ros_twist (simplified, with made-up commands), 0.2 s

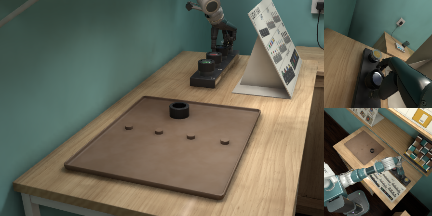R -35 -685 78, 0 0 -100, -100 7 0, 73, tips 15 3 125, 24 90 126, 6 91 126, -10 40 64, -21 39 59. Base. Camera 1321 112 494, -71 -58 -39, -62 78 -3

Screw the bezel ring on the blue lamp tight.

twist: {linear: {x: 0.003, y: -0.007, z: 0.000}, angular: {x: -0.04, y: 0.00, z: 1.64}}
gripper: {position: 0.073}
thumb: {thumb_x: 0.000, thumb_y: 0.000, thumb_z: 0.000}
index: {index_x: 0.000, index_y: 0.000, index_z: 0.000}
middle: {middle_x: 0.000, middle_y: 0.000, middle_z: 0.000}
ring: {ring_x: 0.000, ring_y: -0.001, ring_z: 0.007}
little: {little_x: 0.000, little_y: 0.000, little_z: 0.000}
cmd_vel: {linear: {x: 0.000, y: 0.000}, angular: {z: 0.00}}
